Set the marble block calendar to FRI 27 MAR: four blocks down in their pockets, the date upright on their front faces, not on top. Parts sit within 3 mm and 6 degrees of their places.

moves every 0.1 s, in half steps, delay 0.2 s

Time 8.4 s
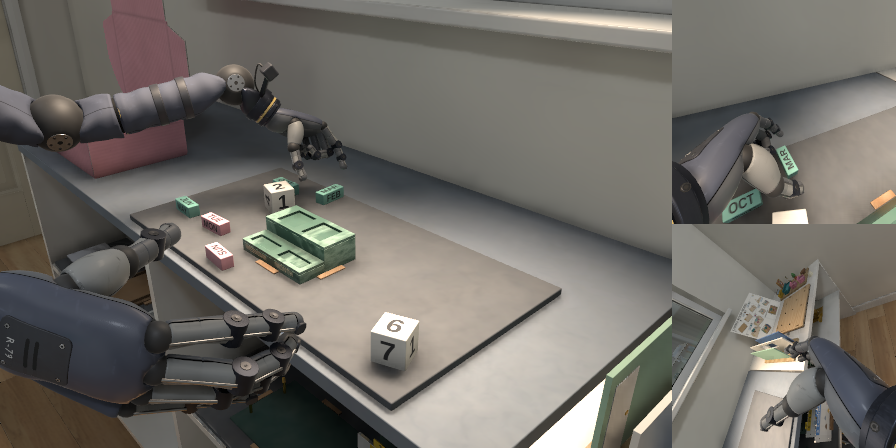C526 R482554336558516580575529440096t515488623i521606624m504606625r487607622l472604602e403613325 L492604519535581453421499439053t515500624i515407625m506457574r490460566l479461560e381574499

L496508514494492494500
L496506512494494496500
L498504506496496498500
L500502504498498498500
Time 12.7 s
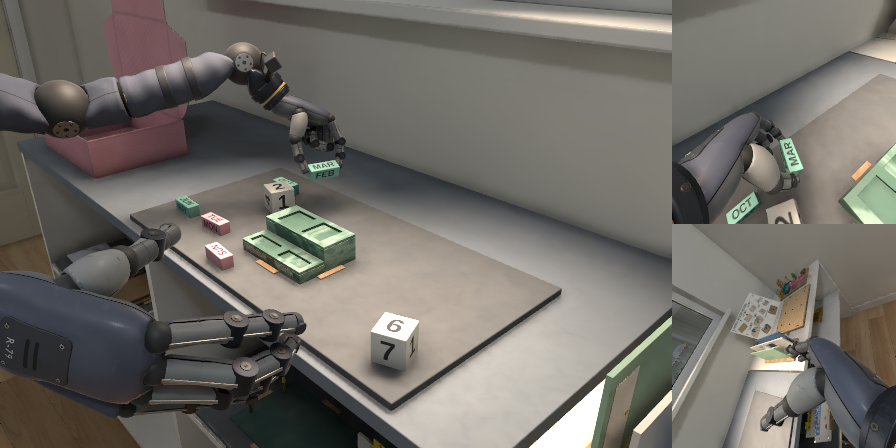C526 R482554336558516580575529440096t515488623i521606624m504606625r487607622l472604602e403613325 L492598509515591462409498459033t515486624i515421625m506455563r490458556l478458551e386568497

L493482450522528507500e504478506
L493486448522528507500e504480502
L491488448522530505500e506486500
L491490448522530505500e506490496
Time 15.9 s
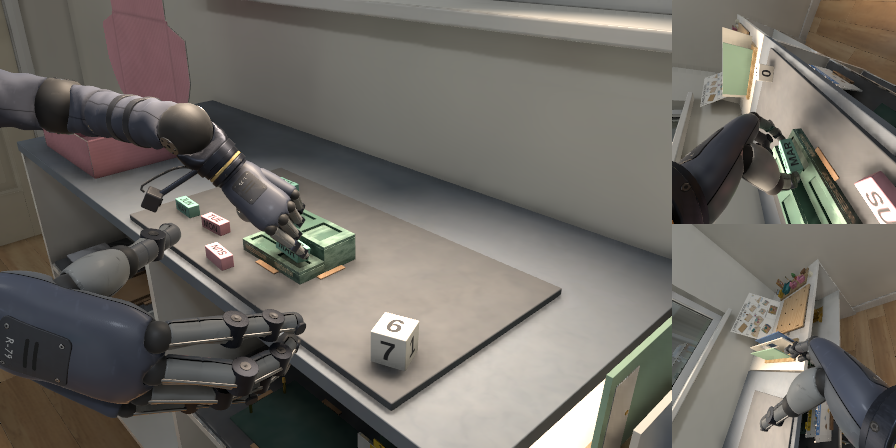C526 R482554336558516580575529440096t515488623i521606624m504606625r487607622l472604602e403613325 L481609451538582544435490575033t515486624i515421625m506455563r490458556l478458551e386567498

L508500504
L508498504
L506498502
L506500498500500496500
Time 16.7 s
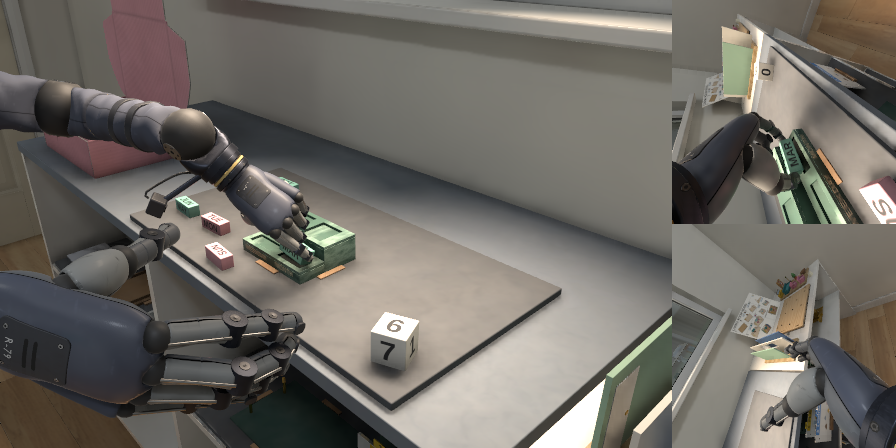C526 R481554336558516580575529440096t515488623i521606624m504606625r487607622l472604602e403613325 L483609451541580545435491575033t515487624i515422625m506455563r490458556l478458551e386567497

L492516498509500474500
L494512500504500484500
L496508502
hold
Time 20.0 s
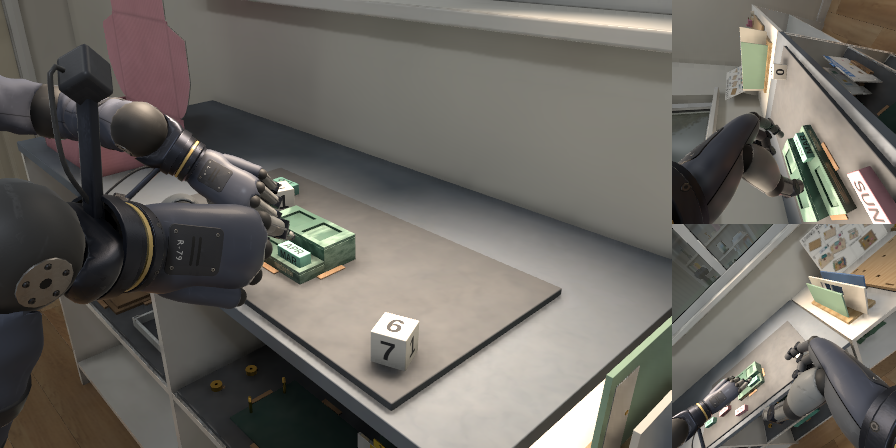C526 R475561373478539589597521514056t515498625i515595625m506543574r490540566l478539560e418604315 L470597454543576549426499567049t515497625i515410625m506457574r490460565l479460558e378569505

R494516560492464494500 L440468570480478515500
R494516558492464494500 L440470572480478515500
R494516558492466492500 L442472574480478515500
R492518560492466492500 L442474574478476513500
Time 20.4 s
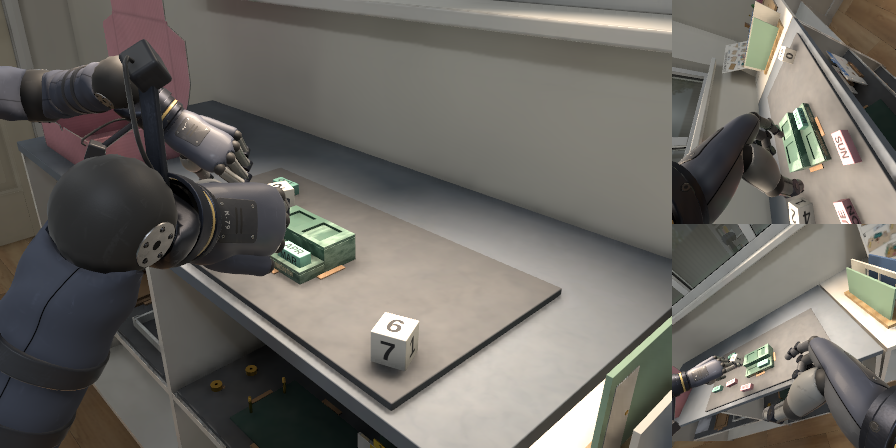C526 R473564384460545580592519535056t515498625i515595625m506543574r490540566l478539560e424602315 L458591466529585544417499556049t515497625i515410625m506457574r490460566l479461559e371566513

R492518560492466492500 L440476574478476511500
R492518560494466492500e548480513 L440478574478478511500
R494518560494466492500 L442476574478478511500
R494518560494466490500 L444476573478478509500
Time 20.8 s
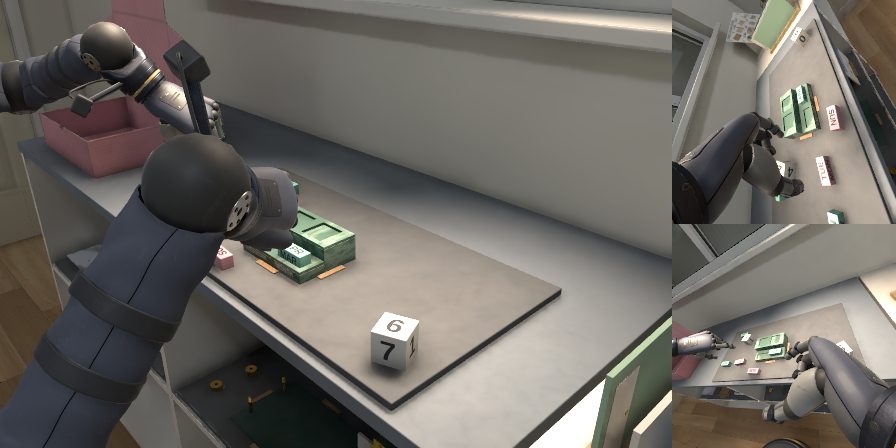C526 R471568398442553562579516560056t515498625i515595625m506543574r490540566l478539560e436596316 L443585483513594531408500540049t515497625i515410625m506457574r490460566l479461559e353564523

R492520558496466490500 L450478563480480507500
R490520558496466490500 L459482549482482508500e450486517
R492520558496466490500 L471486533486488506500
R492520558498466490500 L483490522492492504500
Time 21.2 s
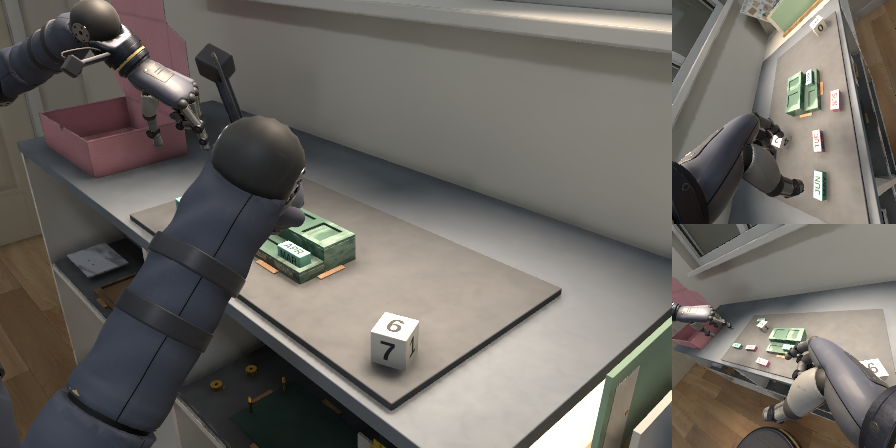C526 R469572408433558546564514576056t515498625i515595625m506543574r490540566l478539560e444592319 L433581495505598519404500527049t515497625i515410625m506457574r490460566l479461559e343562527

R492522560500466490500 L492496510496496502500
R490522560500466488500
R490522560500466488500 L500500500
R490522558500466490500
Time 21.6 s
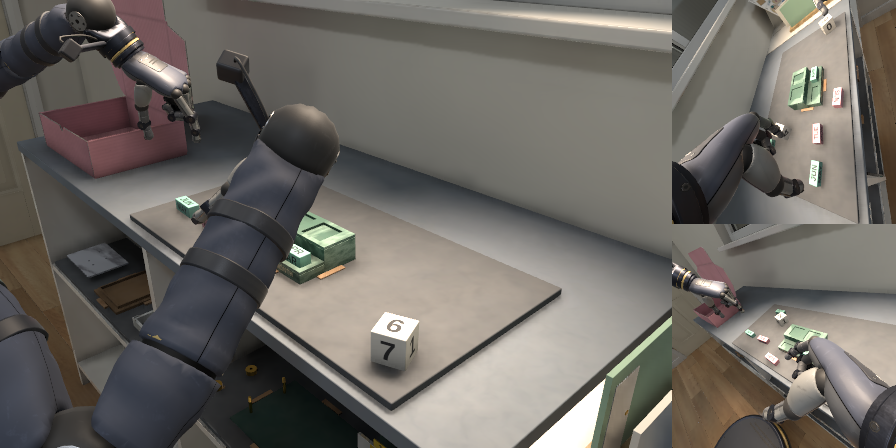C526 R466578422428565524540511591056t515498625i515595625m506543574r490540566l478539560e457588331 L429580499502599513403499522049t515497625i515410625m506457574r490460566l479461559e337560529

R488524558500466490500
R488524558500466488500
R488524558502466488500
R488526556504466488500
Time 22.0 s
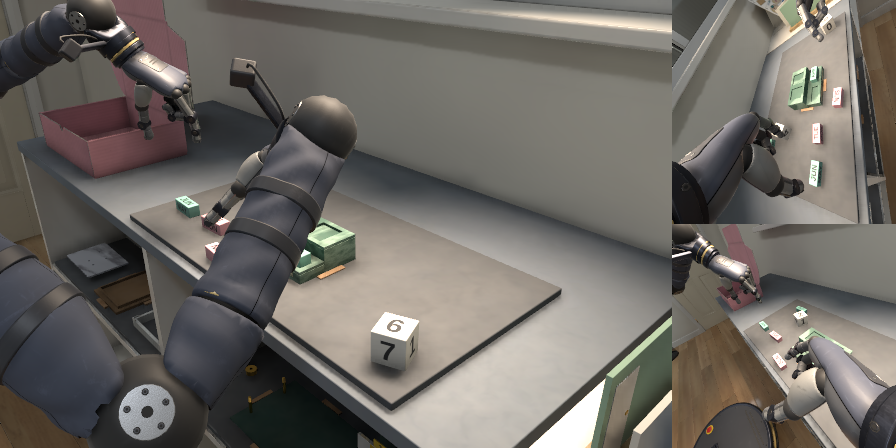C526 R464583434430571505516508598056t515498625i515595625m506543574r490540566l478539560e463589347 L430580499502599514403499522049t515497625i515410625m506457574r490460566l479461559e337560529

R488528556504468490500
R489526554504468490500
R487528554504466490500
R487530554504466488500
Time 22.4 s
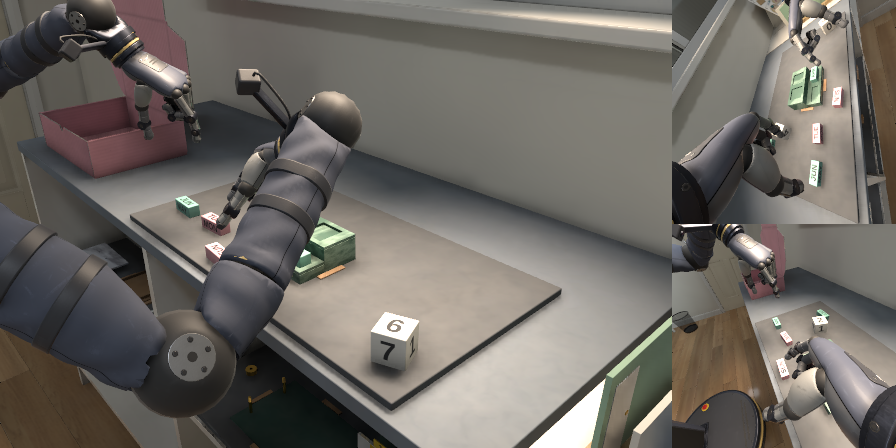C526 R462589445436576490491505599056t515498625i515595625m506543574r490540566l478539560e465589363 L430580499502599514403499522049t515497625i515410625m506457574r490460566l479461559e337560529

R487532552506466490500
R487532550506466490500
R485536546506466490500
R485538544508468492500
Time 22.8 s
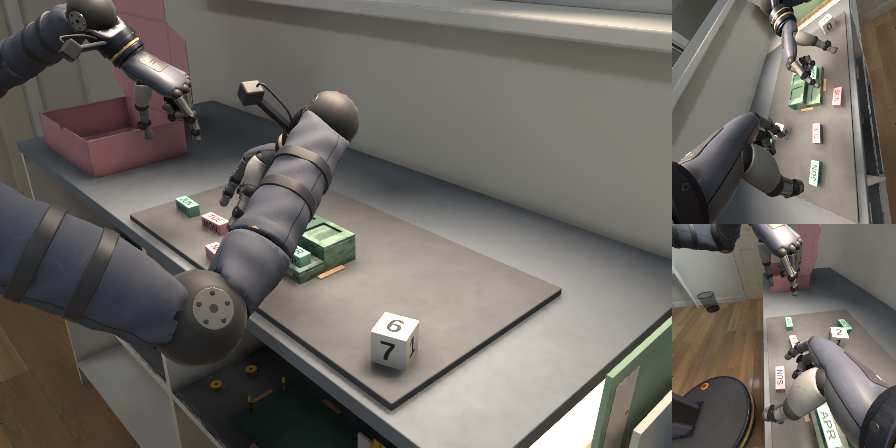C526 R459597456445581477466503594056t515498625i515595625m506543574r490540566l478539560e465587379 L430580499502599514403499522049t515497625i515410625m506457574r490460566l479461559e337560529

R485536534508470492500
R487530522508472494500
R492522510506480496500e502490516
R496516504504488496500e508488502
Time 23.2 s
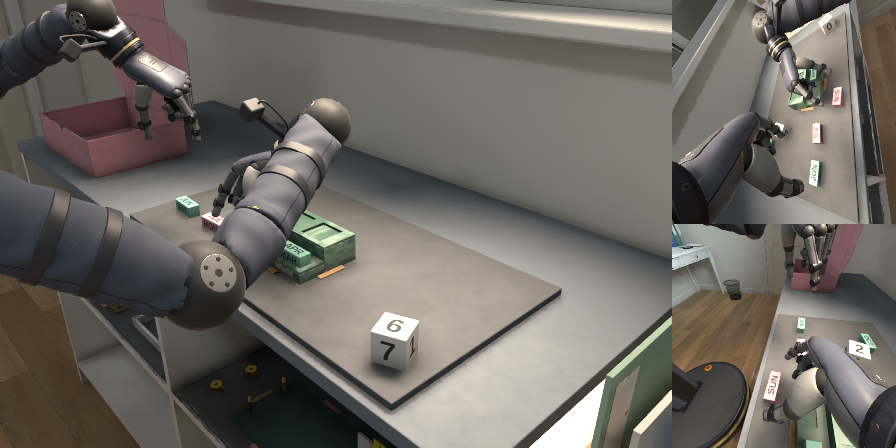C526 R457604462455584471447501585056t515498625i515595625m506543574r490540566l478539560e464586388 L430580499502599514403499522049t515497625i515410625m506457574r490460566l479461559e337560529

R500508500
hold
hold
R496514496t500504500i500495500
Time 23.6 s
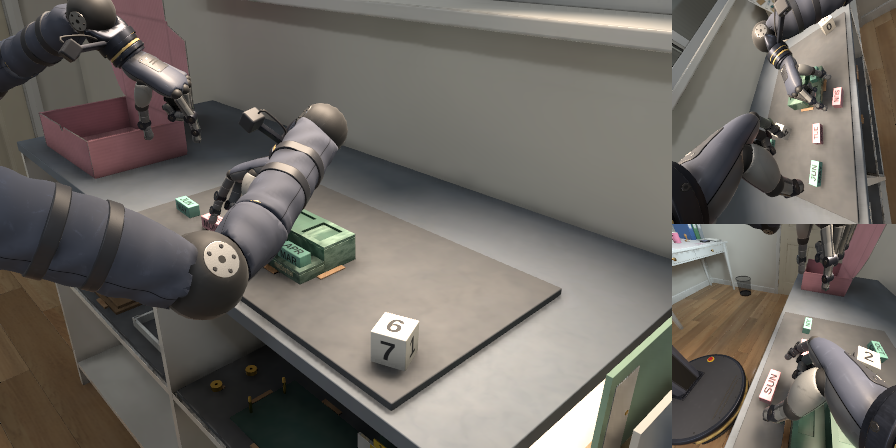C526 R456606463459586470441500580056t515498625i515595625m506543574r490540566l478539560e464584390 L430580499502599514403499522049t515497625i515410625m506457574r490460566l479461559e337560529

R492528492
R490532492t500504500i500495500
R492528494500500502500t500504500i500496500
R494522496t500504500
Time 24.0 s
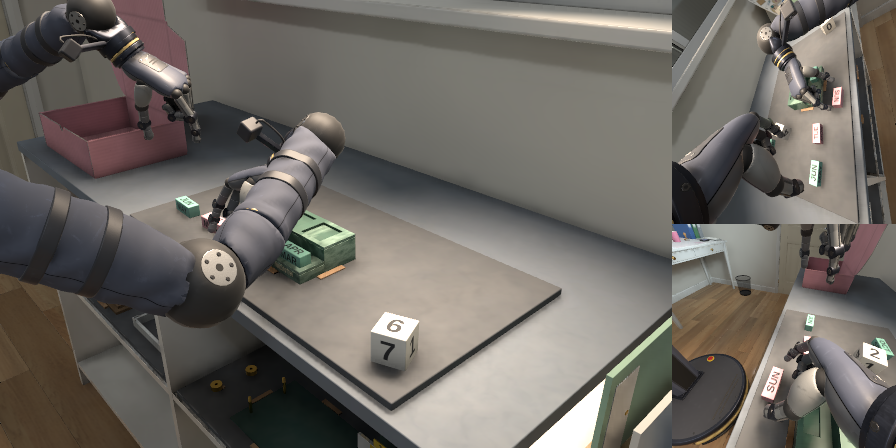C526 R455611462459586470441500581049t515502625i515590625m506543574r490540566l478539560e463587388 L430580499502599514403499522049t515497625i515410625m506457574r490460566l479461559e337560529

R496516496t500501500i500498500
Rt500508500i500491500m500500498r500500498l501500498
Rt500502500i500497500m500501500r500500499l501500499
Ri500502500
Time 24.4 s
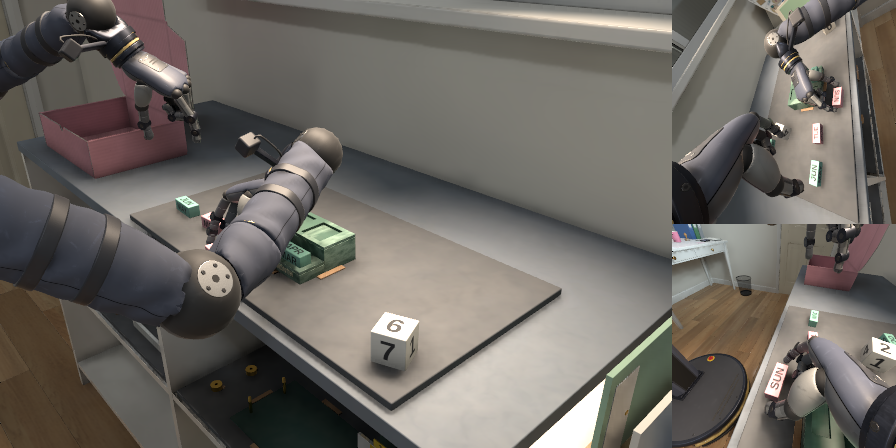C526 R454615461458586470441500581042t515506625i515585625m506543574r490540566l479539560e462589387 L430580499502599514403499522049t515497625i515410625m506457574r490460566l479461559e337560529

Rm500500501r500500501l500500501
R500500500t500503500i500495500
R500502500t500511500i500488500
R498504500i500488500
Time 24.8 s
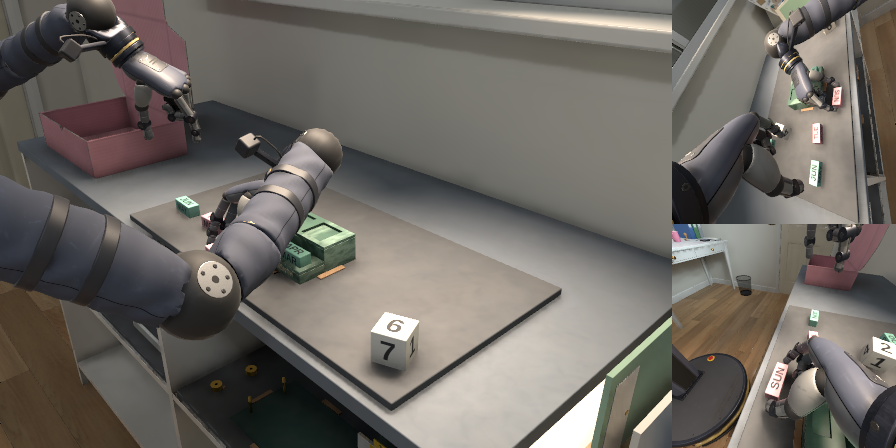C526 R454615461458586470441500581041t515508625i515585625m506544574r490540566l479539560e462589387 L430580499502599514403499522049t515497625i515410625m506457574r490460566l479461559e337560529

R498504498t500499500i500499500
Rt500506499i501492499m500500499r500500499l500500499
Rt501515498i502484497m500500497r500500497l500500497
Rt501522497i502479496l501500497
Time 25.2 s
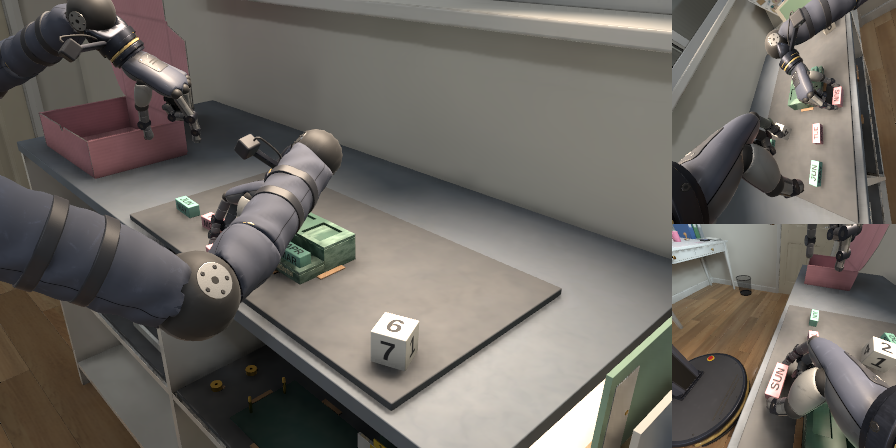C526 R454615461458586470441500581035t515511625i515579626m506544574r490540566l479539560e462589387 L430580499502599514403499522049t515497625i515410625m506457574r490460566l479461559e337560529

Rm500500497r500500497
Rt501524496i502478495m500500497r500500497l501501498
Rm500500497l500500498
Rm500500497r500500497l500500498
R500498500t501523496m500500497r500500497l500500498
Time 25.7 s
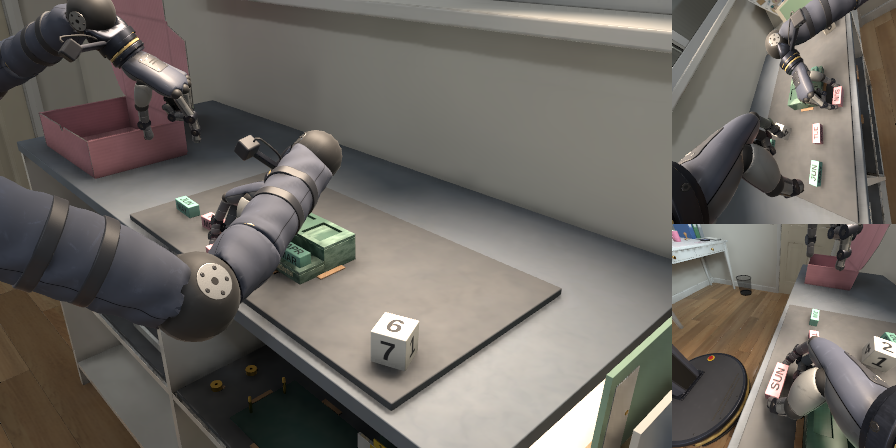C526 R454615461458586470441500581033t515513624i515577625m506544569r490540561l479539555e462589386 L430580499502599514403499522049t515497625i515410625m506457574r490460566l479461559e337560529

R500488500
R500478502500498498500m500500497r500501497l500501498
R498480504504494490500
R494490506508488482500
R492494506513484476500m500501498r499501499l500501499
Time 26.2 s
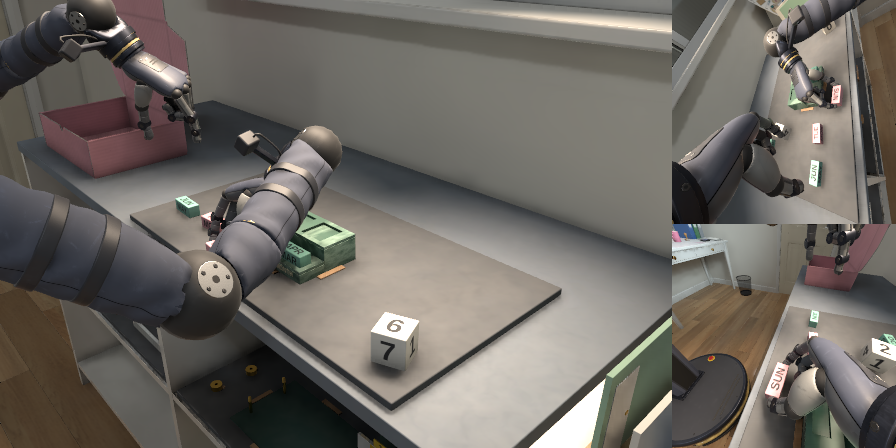C526 R454612461460586469440500580033t515513624i515577625m506544565r491541558l479540552e463588387 L430580499502599514403499522049t515497625i515410625m506457574r490460566l479461559e337560529

R492492506517484474500
R494490506517482472500
R492492508517482470500r500502499
R492492508517482470500
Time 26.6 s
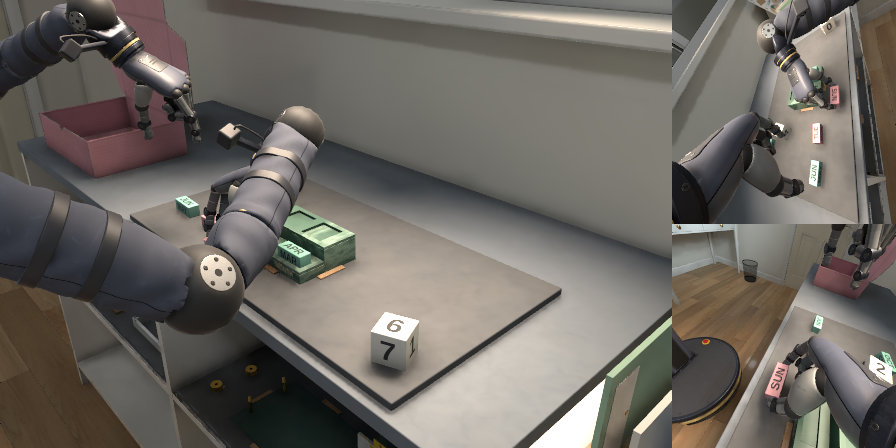C526 R453611463479595475432504573033t515513624i515577625m506545563r490542556l478541551e464587386 L430580499502599514403499522049t515497625i515410625m506457574r490460566l479461559e337560529

R492494506519482471500
R492494504519482473500
R492494502519482473500
R492494504519482473500
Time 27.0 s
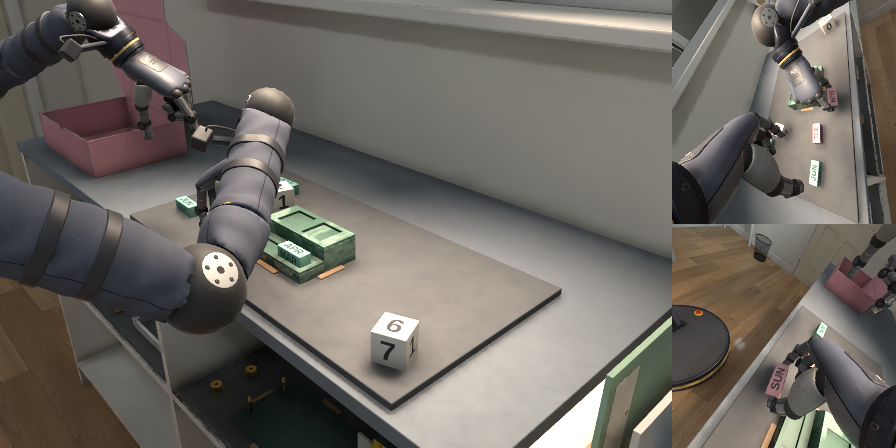C526 R453610465503599487424511564033t515513624i515577625m506545563r490543556l478541551e465586385 L430580499502599514403499522049t515497625i515410625m506457574r490460566l479461559e337560529

R492496502519480475500
R492498500519478476500
R494500498519476478500
R494500496521474481500
